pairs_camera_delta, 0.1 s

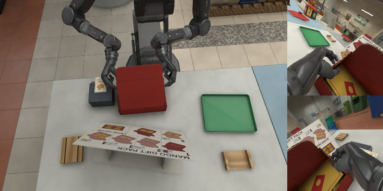R -129 -44 870, 55 83 8, -80 55 -22, 1, tips 14 38 124, 25 55 126, 6 53 123, -10 43 56, -22 41 51. L 95 -62 873, -39 92 -2, -90 -38 20, 22, tips 15 -29 124, 24 -67 125, 6 -65 124, -10 -40 59, -22 -40 53. Base. Camera 894, -3 -40 -92

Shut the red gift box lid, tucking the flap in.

R: position x=+2 y=+1 z=+1 rotation rx=+0.2 ry=-0.2 rz=-0.4 grip=-1 thumb thumb_x=+1 thumb_y=+11 thumb_z=-4 index index_x=-3 index_y=-10 index_z=-4 middle middle_x=+0 middle_y=-2 middle_z=-1 ring ring_x=+0 ring_y=-1 ring_z=+0 little little_x=+0 little_y=+0 little_z=+0 | L: position x=+0 y=+0 z=+0 grip=+3 thumb thumb_x=+0 thumb_y=+1 thumb_z=+0 index index_x=+0 index_y=+0 index_z=+1 middle middle_x=+0 middle_y=-2 middle_z=+1 ring ring_x=+0 ring_y=+0 ring_z=+2 little little_x=+1 little_y=+2 little_z=+4 | base forward=+0 left=+0 turn_left=+0.0
